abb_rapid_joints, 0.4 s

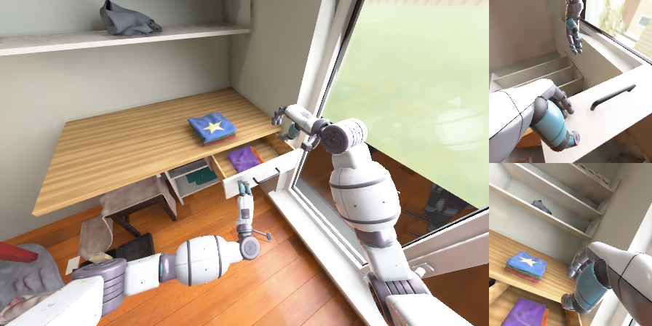R joints 51 24 -9 120 38 -59 7, 772 -137 981, 49 35 -80, 75 28 59, 40, tips 21 28 153, 30 89 154, 6 88 154. L joints 58 26 -83 95 -77 -86 106, 677 4 702, 93 13 -34, -34 -4 -94, 40, tips 21 -27 153, 30 -88 154, 6 -87 155. Torso joints 401. Base. Head 0 46. Camera 228 0 1353, 69 0 -72, 0 -100 0
T_ROB_R: MoveAbsJ [51.2,24.3,-9.3,120.2,37.5,-59.3,6.8], vmax, fine, tool0;
T_ROB_R: g_MoveTo 40.4;
T_ROB_R: Set_thumb [21.4,27.7,153.0];
T_ROB_R: Set_index [29.6,88.6,154.2];
T_ROB_R: Set_middle [5.9,88.4,154.5];
T_ROB_L: MoveAbsJ [57.8,25.8,-82.8,95.0,-76.8,-86.5,106.2], vmax, fine, tool0;
T_ROB_L: g_MoveTo 40.2;
T_ROB_L: Set_thumb [21.3,-27.2,152.9];
T_ROB_L: Set_index [30.0,-88.3,154.5];
T_ROB_L: Set_middle [6.0,-87.4,154.5];
Set_torso [401.2];
Set_base [0.0,0.0,0.0];
Set_head [0.0,46.1];

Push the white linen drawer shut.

T_ROB_R: g_MoveTo 40.6;
T_ROB_R: Set_thumb [21.2,27.1,152.8];
T_ROB_R: Set_index [29.1,88.6,153.7];
T_ROB_R: Set_middle [5.9,88.5,154.4];
T_ROB_L: MoveAbsJ [60.3,26.9,-82.2,92.4,-74.4,-83.9,109.3], vmax, fine, tool0;
T_ROB_L: g_MoveTo 41.8;
T_ROB_L: Set_thumb [21.4,-27.4,152.9];
T_ROB_L: Set_index [29.8,-87.5,154.5];
T_ROB_L: Set_middle [5.9,-91.1,155.6];
